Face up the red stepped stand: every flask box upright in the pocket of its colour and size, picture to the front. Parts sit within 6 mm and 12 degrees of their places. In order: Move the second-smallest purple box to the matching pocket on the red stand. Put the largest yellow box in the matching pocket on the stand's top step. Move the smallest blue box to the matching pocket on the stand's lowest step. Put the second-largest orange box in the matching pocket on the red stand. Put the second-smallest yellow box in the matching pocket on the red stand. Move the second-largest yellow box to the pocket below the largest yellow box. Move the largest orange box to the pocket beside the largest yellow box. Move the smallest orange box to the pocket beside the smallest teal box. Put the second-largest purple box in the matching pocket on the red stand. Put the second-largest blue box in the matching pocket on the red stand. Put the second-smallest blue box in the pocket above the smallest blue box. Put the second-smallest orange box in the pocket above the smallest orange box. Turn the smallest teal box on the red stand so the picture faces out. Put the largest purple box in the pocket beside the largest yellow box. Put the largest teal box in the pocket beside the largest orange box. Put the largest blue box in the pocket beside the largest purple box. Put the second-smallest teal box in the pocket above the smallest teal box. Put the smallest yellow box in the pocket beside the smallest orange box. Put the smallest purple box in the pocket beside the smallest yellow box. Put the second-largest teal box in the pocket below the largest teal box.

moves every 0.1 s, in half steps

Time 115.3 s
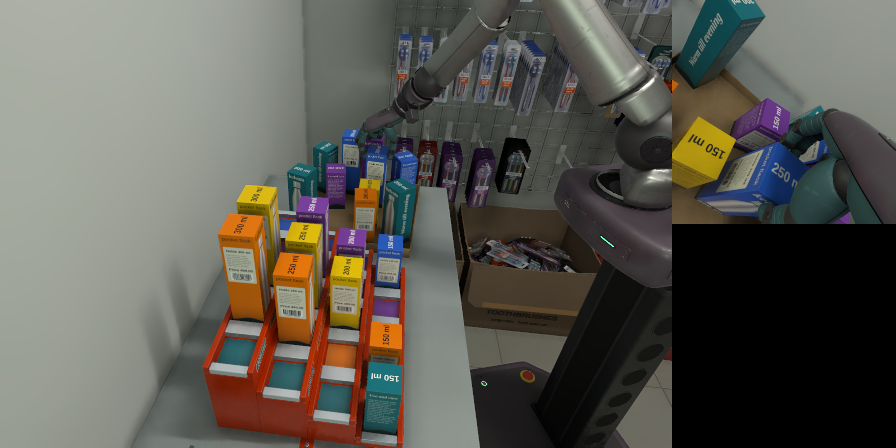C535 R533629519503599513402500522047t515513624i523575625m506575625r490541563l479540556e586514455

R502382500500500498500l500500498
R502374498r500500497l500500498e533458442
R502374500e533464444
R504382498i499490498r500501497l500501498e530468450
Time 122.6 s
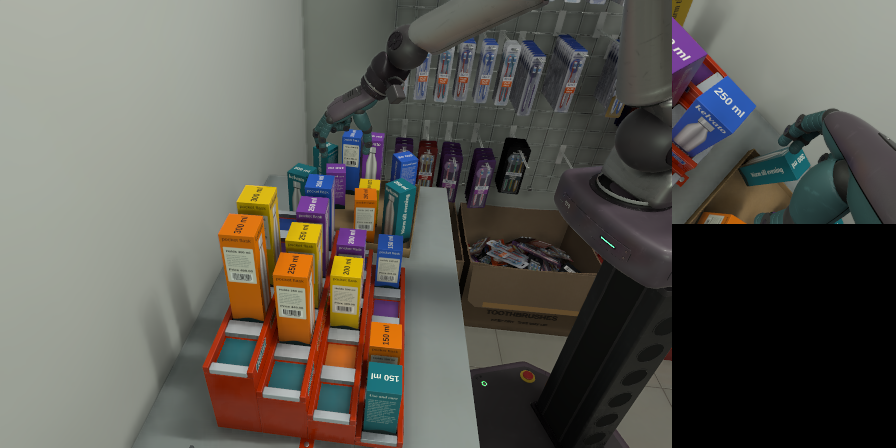C535 R513602468503599514400503499071t515503624i524590625m506590625r490540565l478539559e598501420

R581536617500482496500
R581542617500480496500
R579548615500480496500
R579550615500478496500
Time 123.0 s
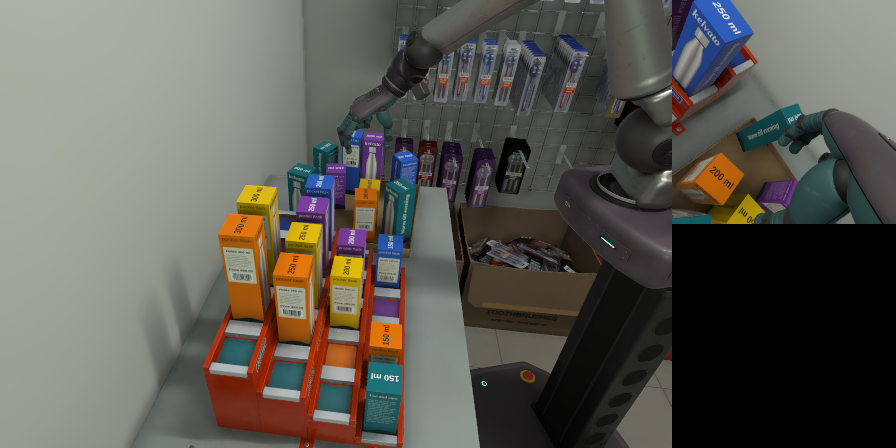C535 R525609488504599514401506488071t515503624i524590625m506590625r490540565l479539560e598501435

R577552613500478496500
R577554613500480496500
R577556613502480496500e475538586
R577558611502482496500r500500501e477544588
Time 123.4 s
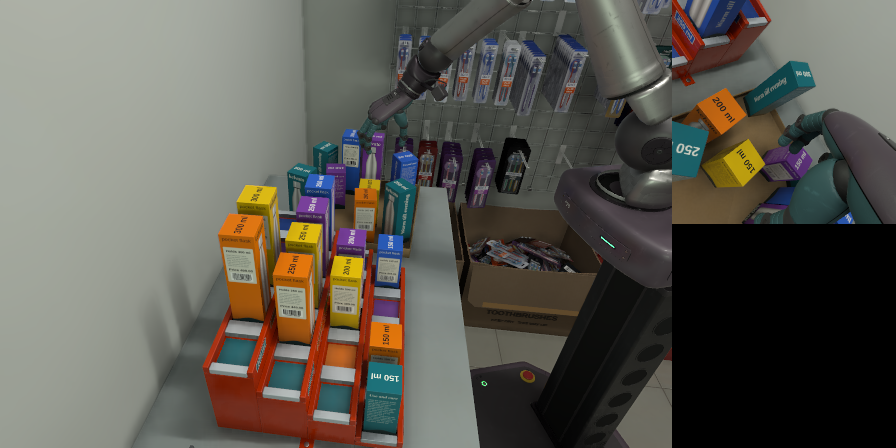C535 R538618507504599515403508476071t515503624i524590625m506590625r490540565l479539560e595506450

R577558609502482498500e479550590
R573558605500486498500
R569556597500488498500
R559550583500490498500
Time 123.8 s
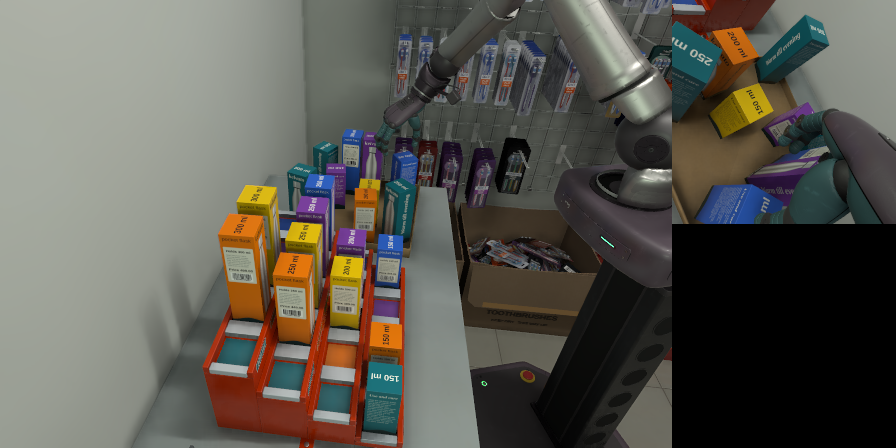C535 R549628524505599516406509468071t515503624i524590625m506590625r490540566l479539560e592514464

R547540564502492498500
R530524540
R516512518
R506502504500498500500
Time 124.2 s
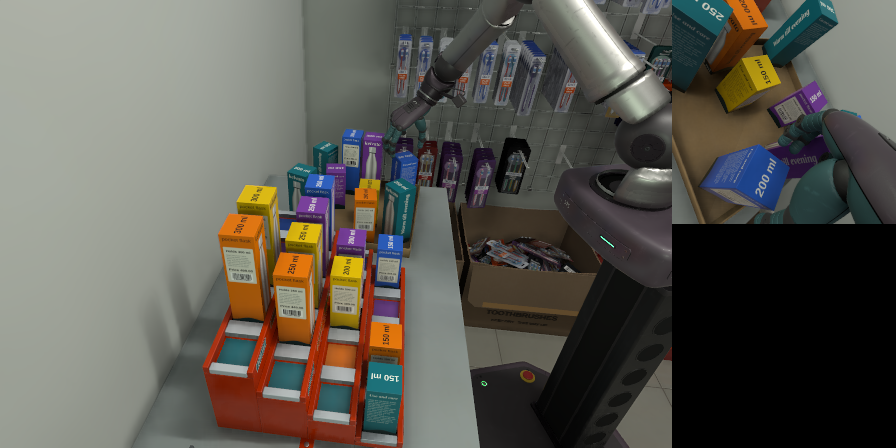C535 R554633531505598517407510465071t515503624i524590625m506590625r490540566l479539560e592520472

hold
hold
hold
R502514496t500505500i500495500m500495500
R502532496
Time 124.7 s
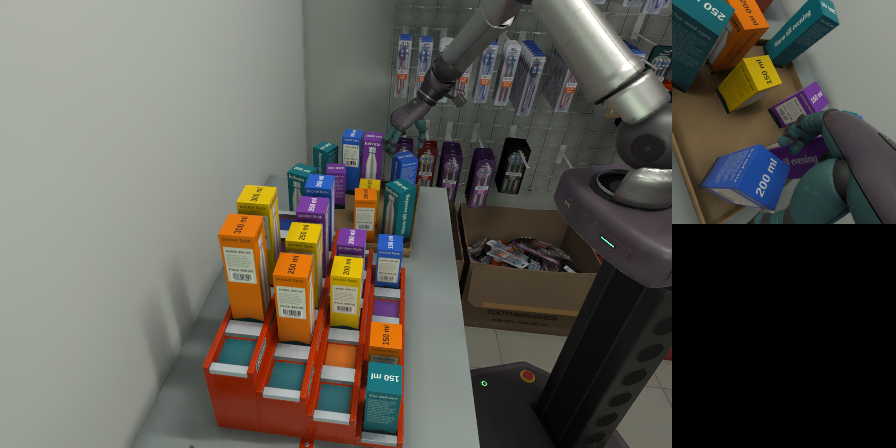C535 R554633531505599516407510465069t515504625i524589625m506588625r490540566l479539560e592520473

R502548496i500495500m500495500
R502550498t500504500i500495500m500495500
R502540498t500504500i500495500m500495500
R502524498t500504500i500495500m500495500
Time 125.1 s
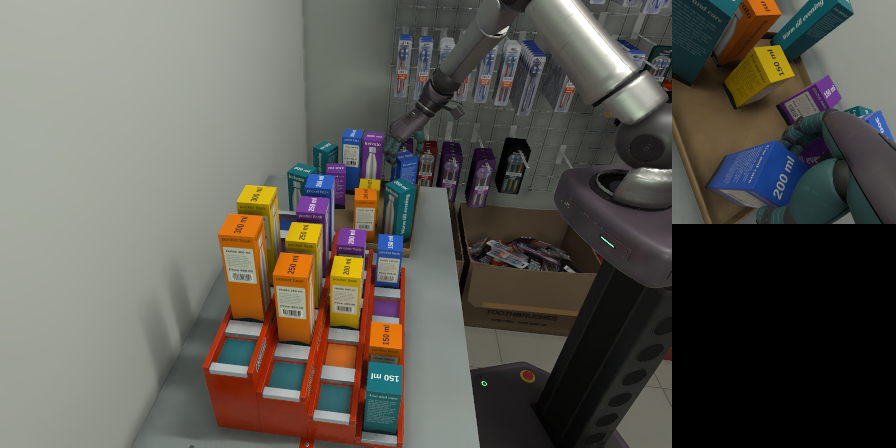C535 R554641531505599516407510465056t515510625i524581625m506581625r490540566l479539560e590524476

Rt500504500i500495500m500495500
Rt500504500i500495500m500495500
Rt499500500i500499500m500499500
Rt500508499i500498499m500497499r500501499l500500499
Rt501515498i499494499m500494498r500500497l501500497
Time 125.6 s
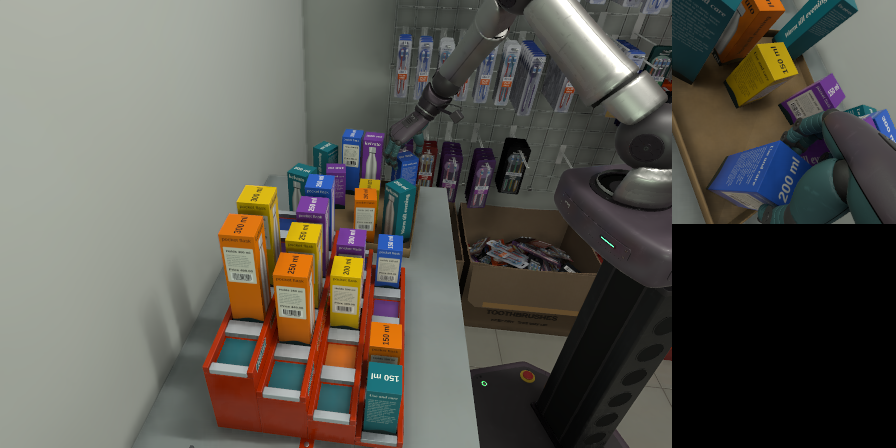C535 R554642531505599516407510465050t515512624i524578625m506578625r490540566l478539560e590525477

Rt501520497i499492499m500492498
R502492498t501518498i499491499r500500497l501501497
R502482498t501519497i499489499m499489498r500500497l501500497
R502464498r500500497l500500498
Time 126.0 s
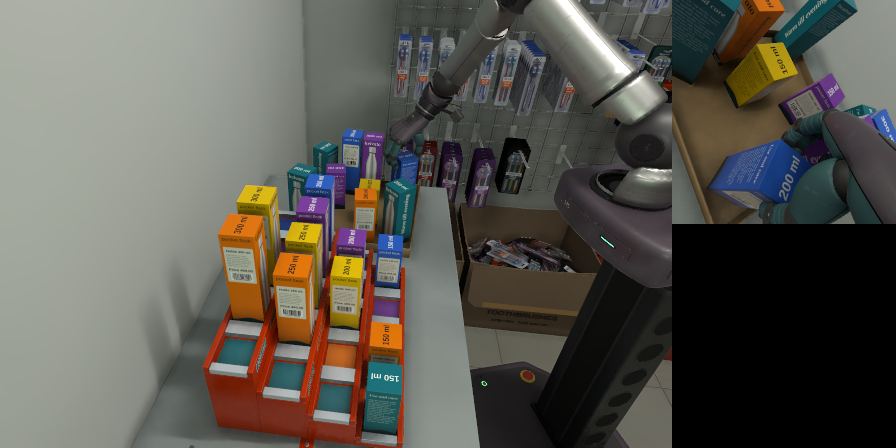C535 R554642531505599516407510465048t515515624i523577625m506577625r490540562l479540556e590524476

R502450498r500500497l500500498
R502452498e504476476
R502462498m500490497r500501497l500501498
R502478498
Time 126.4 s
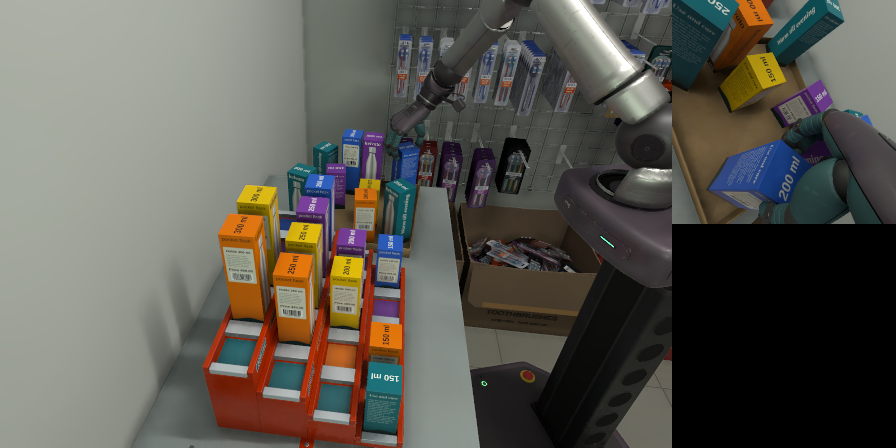C535 R554635531505599516407510465047t515514624i523577626m506577626r491540559l479540553e591521473

hold
Rr499501499l500501499
hold
hold
Ri500490498r500501499l500501499
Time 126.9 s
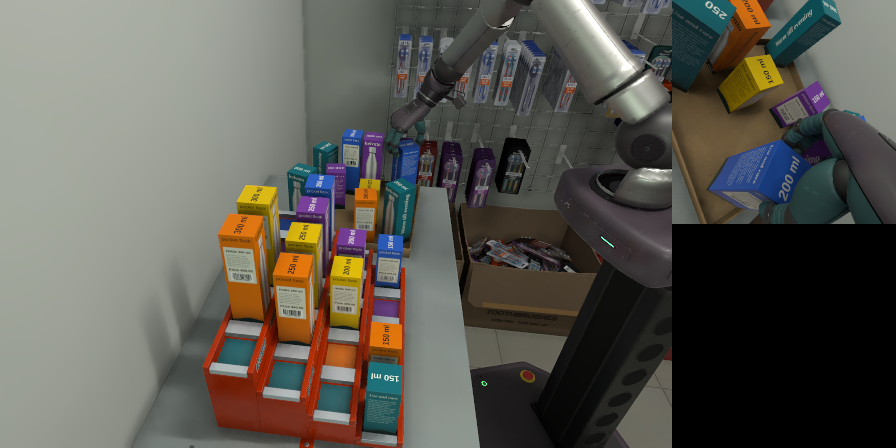C535 R554634531505599516407510465047t515514624i523577626m506577625r490541557l478541552e591520473

hold
R502498494
hold
hold
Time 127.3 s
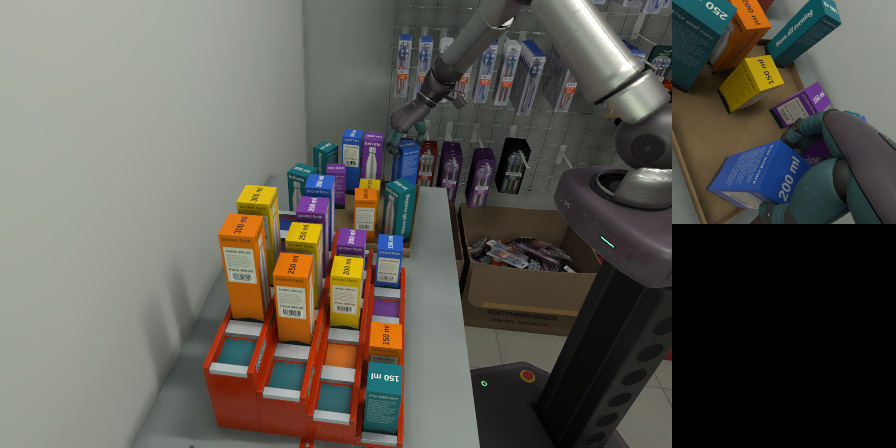C535 R554634531505599516407510465047t515514624i524576625m506576625r490542556l478542551e591520472

hold
hold
R498476490500510500500
R494454480500522500500
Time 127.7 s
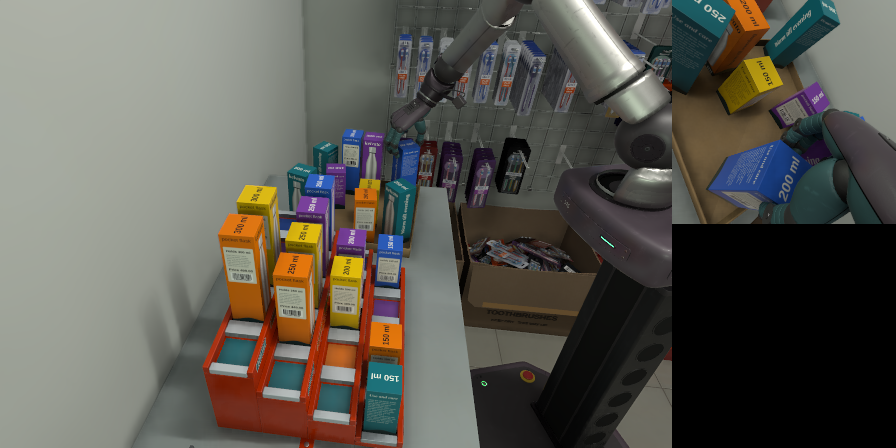C535 R554632530505599516406510467047t515514624i524576625m506576625r490542556l478542551e591520472

R484426468500538500500
R478410456498550500500
R471398444496560500500
R463394434496566500500
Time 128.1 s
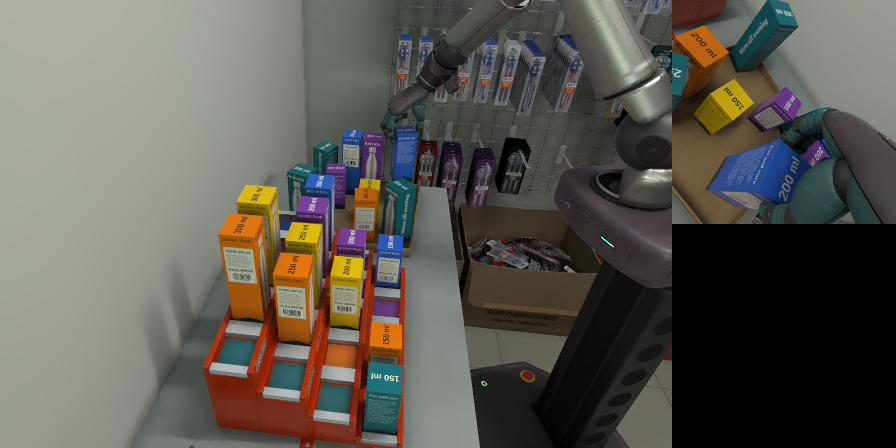C535 R550618523510599513401510495047t515514624i524576625m506576625r490542556l478542551e594510459

R455396422496570500500e521444364
R447400412496572502500e519456356
R445412401496572502500e513472352
R443426395496570502500e503490350
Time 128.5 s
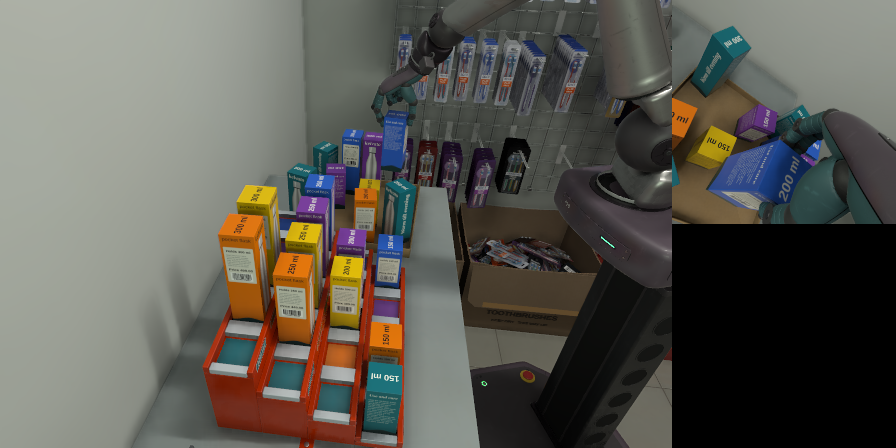C535 R541602508513599506407510535047t515514624i524576625m506576625r490542556l478542551e598502436

R443444387498570502500e489512342
R443460379498570502500e478536332
R445476371498570502500e470562322
R449488366498572504500e468588318
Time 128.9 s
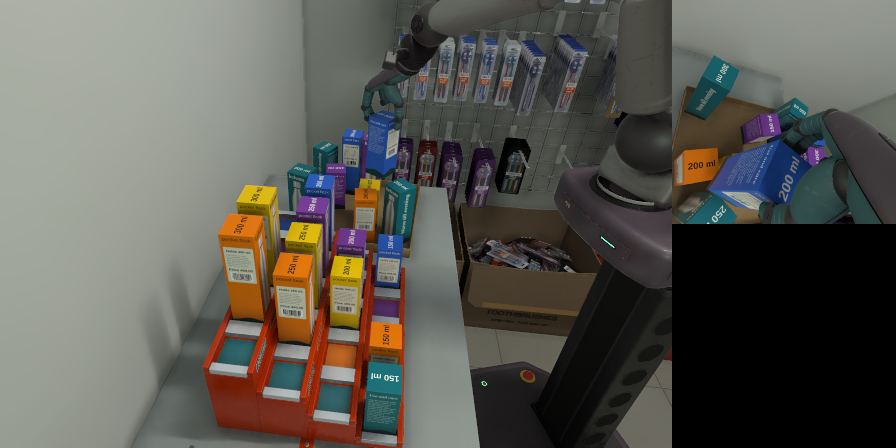C535 R532596488513599499428510568047t515514624i524576625m506576625r490542556l478542551e595506409

R453502364498572504500e470610322
R457514364500572506500
R461530368500572504500
R465544374498572504500
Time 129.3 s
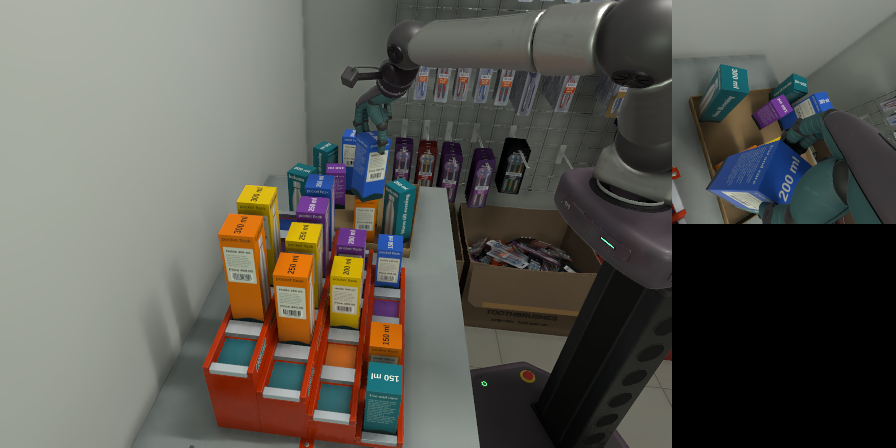C535 R525599465509599494461509592047t515514624i524576625m506576625r490542556l478542551e591525381

R471558388498572504500
R477570402498568504500
R483580420500560504500e484606452
R489588436500550504500e482594468
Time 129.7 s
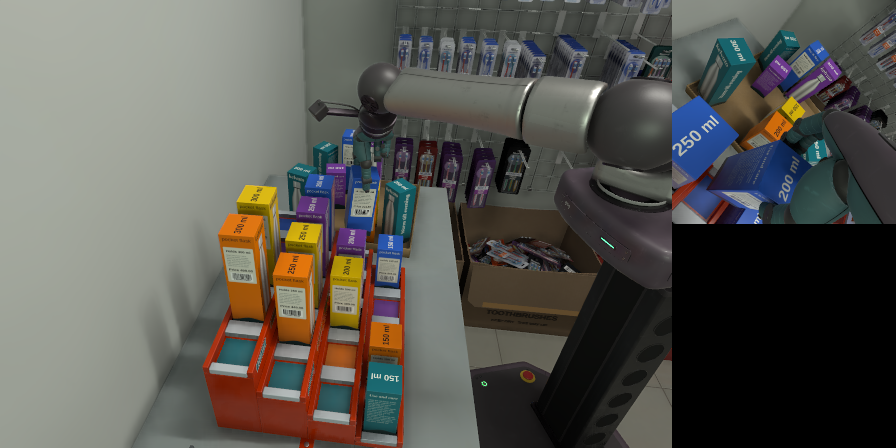C535 R520611448504600492498509600047t515514624i524576625m506576625r490542556l478542551e589544368

R492586456500536502500e484576480
R494576472498526502500e486556490
R496552488
R500528496
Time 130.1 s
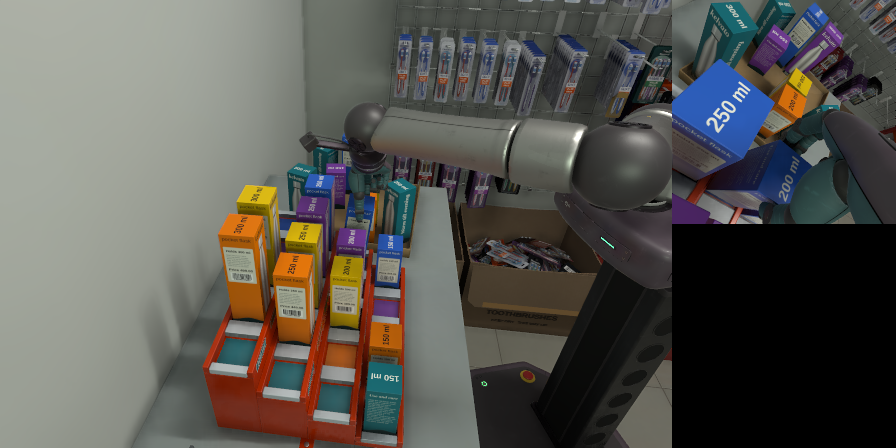C535 R519623443502600491512509599047t515514624i524576625m506576625r490542556l478542551e587555365

hold
R502500502
hold
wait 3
R500498506
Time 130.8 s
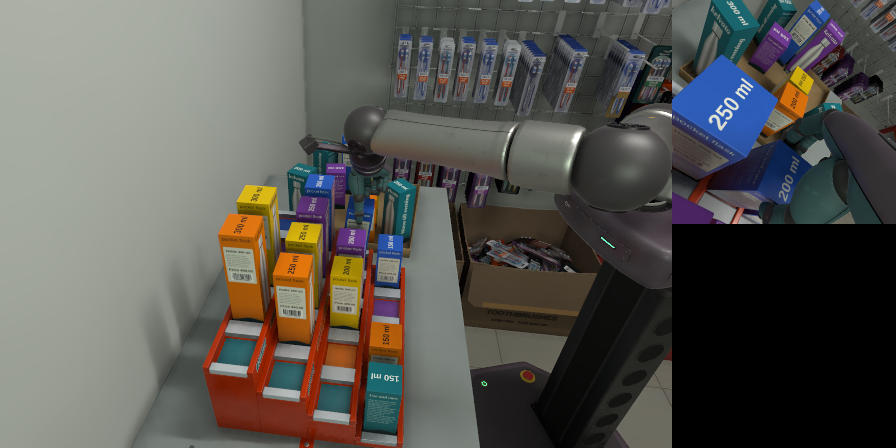C535 R519623443502600491512509599047t515514624i524576625m506576625r490542556l478542551e587556365

hold
hold
hold
R504502502
R504506502
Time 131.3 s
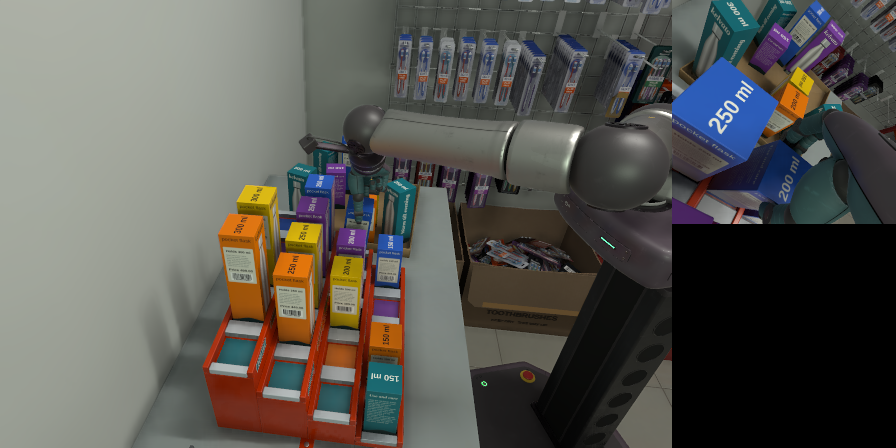C535 R519623443502600491512509599047t515514624i524576625m506576625r490542556l478542551e586556366

R504510504
R504512504
R510510502
R514508500
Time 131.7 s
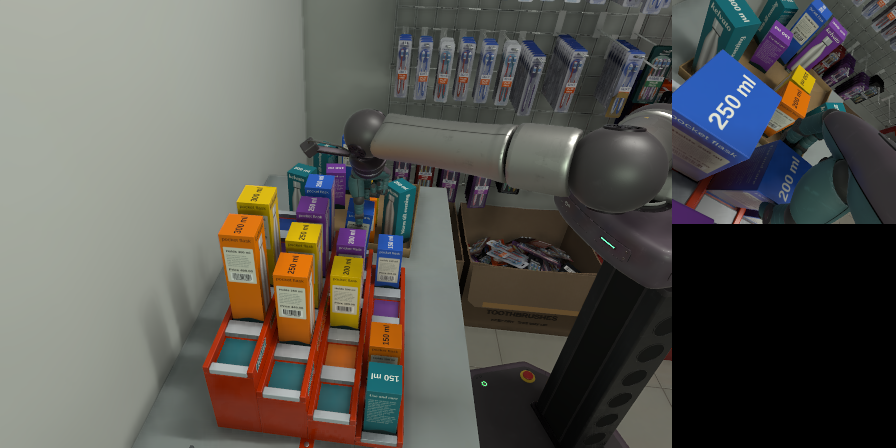C535 R519626443502600491512509599047t515514624i524576625m506576625r490542556l478542551e586556365

R510506500498502496500
R498508502498502492500
R486512506498500488500
R482514506498500484500
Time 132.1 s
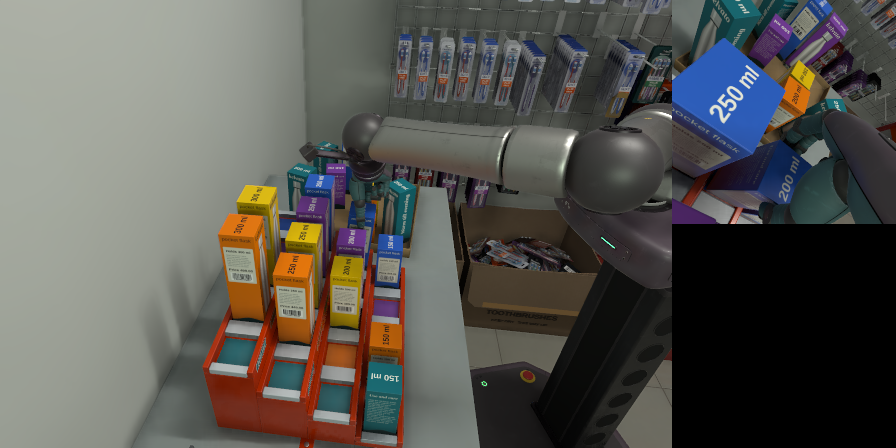C535 R520627443505599490513509599047t515514624i524576625m506576625r490542556l478542551e585557366

R482512506498500486500
R486510504498500488500
R492506504
hold
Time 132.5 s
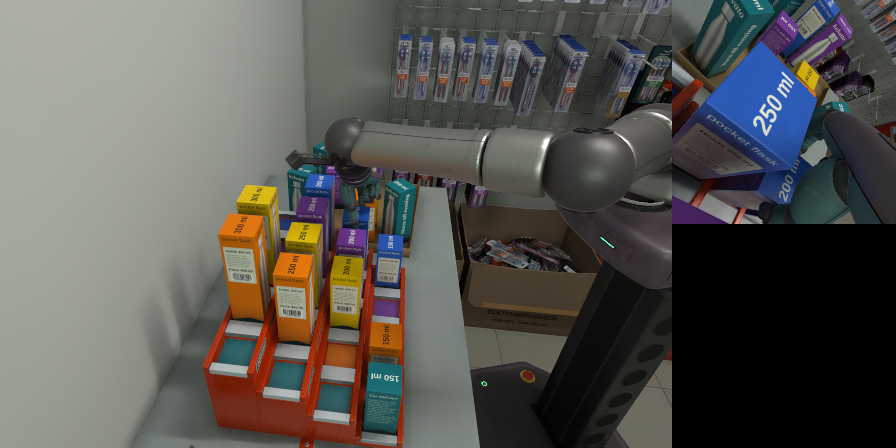C535 R517629443513599489514509599047t515514624i524576625m506576625r490542556l478542551e581559370

hold
hold
Rt500510499i499495499m500495499
R500496502t501500500i500499500m500499500
Rt500498500i500502500m500502500
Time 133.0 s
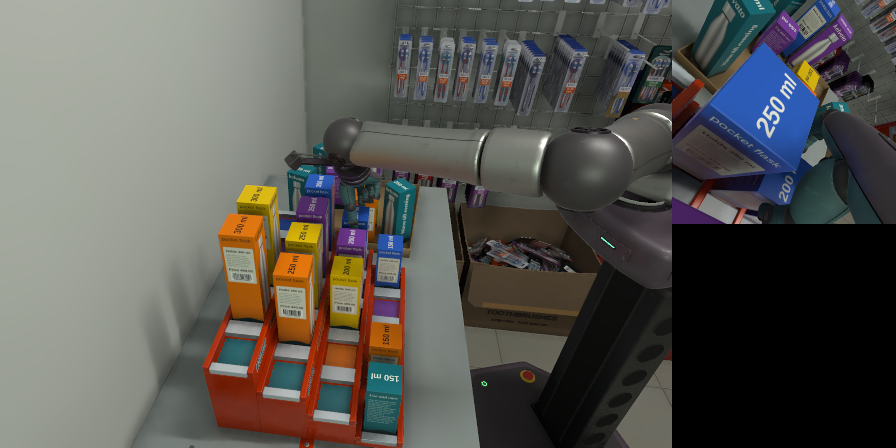C535 R517629443513599489514509599050t516512624i524577625m506577626r490542556l478542551e580559370

R502490500t500496500i500504500m500504500
R502478500500496498500t500493500i500509500m500510500r500499502l500499501
R502462500500490498500i500508500m500508500r500497503l501498505
R502450504500478498500t500498500i500505500r500499506l500499503e514474494
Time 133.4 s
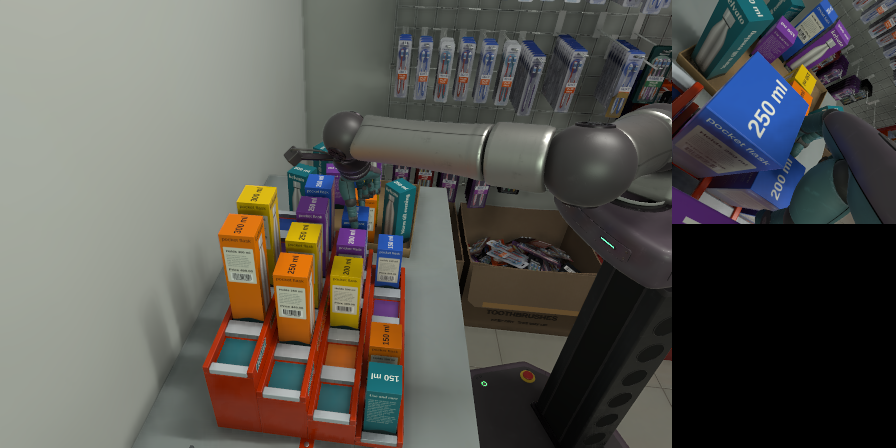C535 R517625443514598490510509599065t516506624i524586625m506586626r490540559l478540554e581557370

R502444506498466500500i500501500m500501500r500500504l501498503
R504448512500452498500r500499503l501498503
R506458516500444498500r500500502
R506470522500438498500r500500502l500500502
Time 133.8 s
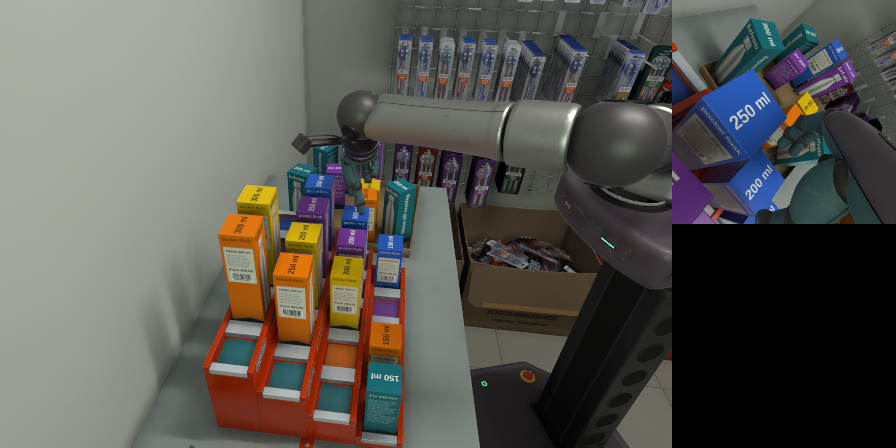C535 R517617445517598494484509598065t515507624i524586625m506587626r490540563l479538557e585550369

R506480524500434498500r500500502l500500502
R506486528502432498500r500500502e524438512
R508492530502430498500e522432522
R510498532502430498500l500501501
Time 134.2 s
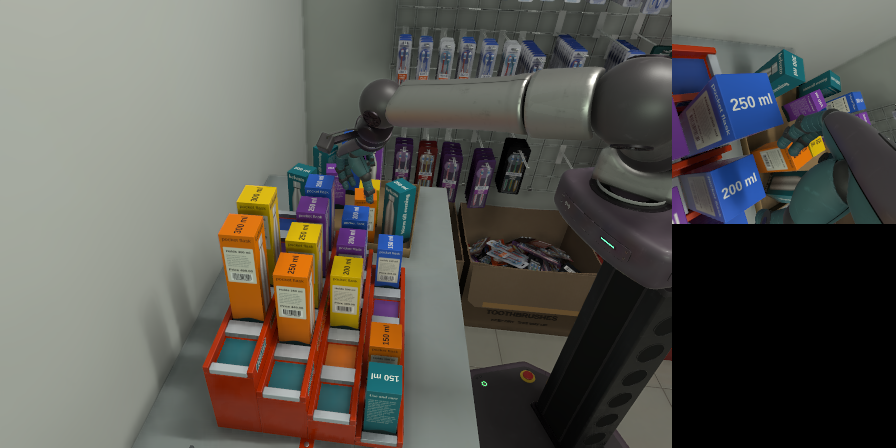C535 R518615449520598501447510584065t515507624i524586625m506587626r490540565l479538559e589539371

R510502532502428498500
R510506534502428498500
R510508534502428498500
R510510534502428498500
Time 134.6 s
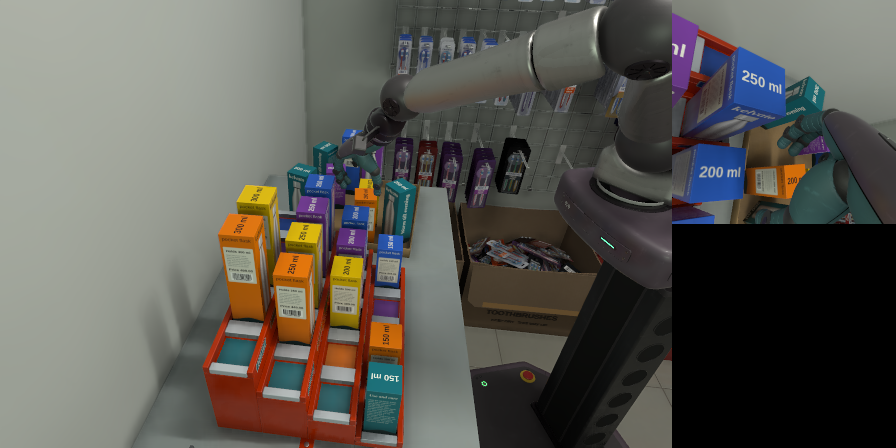C535 R519616455519598510418510556065t515507624i524586625m506587626r490540566l479539560e592523383

R510510534502428498500
R510512534502428500500
R512512534504428500500e520422676
R510510534504430502500e524440674
